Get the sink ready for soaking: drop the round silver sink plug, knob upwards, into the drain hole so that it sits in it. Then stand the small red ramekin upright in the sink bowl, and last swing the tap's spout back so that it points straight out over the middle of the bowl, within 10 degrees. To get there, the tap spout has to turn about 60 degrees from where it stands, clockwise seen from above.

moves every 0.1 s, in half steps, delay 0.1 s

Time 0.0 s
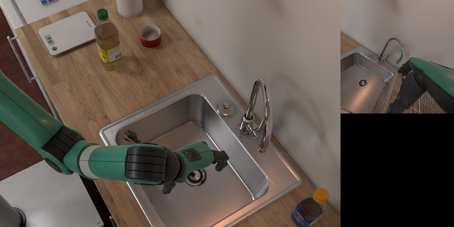C557 R509735359500600500586500552119t521486652i530630654m506630655

hold
R503506514496500496500t500506501i500494501m500494500
R507518536489498491500t500511501i500489501m500488500
R512532561481496487500t500511501i500487501m500488500
R518542581477496482500t500512500i500489500m500488500
R521548593474496480500t500512500i500489500m500488500
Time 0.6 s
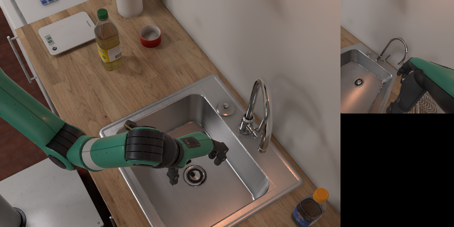C557 R512740369508599490585499553099t521498653i530617655m506618654

R521552593474494478500t500512500i500490500m500488500
R523554593474494480500t500513500i500490500m500488500
R523556593476494480500t500511500i500489500m500488500
R523556591481492481500t500510500i500489500m500488500
R523556589483492483500t500509500i500490500m500495500
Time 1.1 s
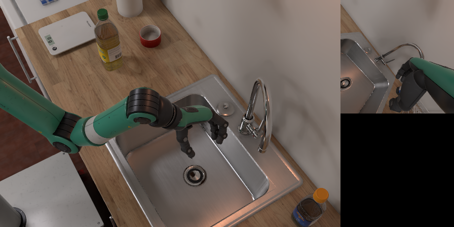C557 R519754393528590468581495558063t521516653i530600655m506599655

R524558588483492483500t500502500i500494500m500495500
R523558589485490483500t500502500m500497500
R522558587489490485500t500503500
R523558589491490487500t500505499i500496499
R523556589493490490500t500502500i500499500
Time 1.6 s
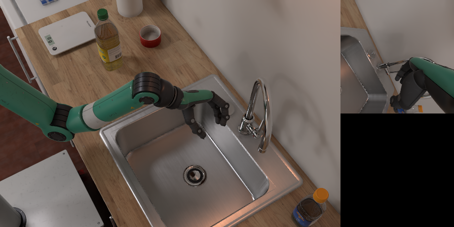C557 R527771420545579458575493566048t521524653i530591655m506592655

R521554589497490492500
R521552589499490492500
R519550589502490496500i500501500
R517548591504488500500
R515546593506488502500
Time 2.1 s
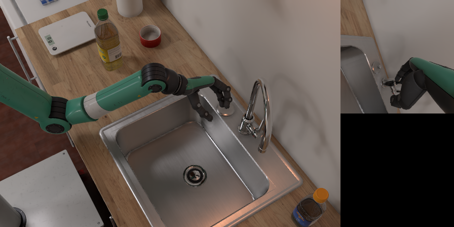C557 R532784442551576461569491572048t521524653i530592655m506592655

R515544591508490503500
R516542587510490505500
R517540565510492505500
R517536535508496503500
R515524513504498502500
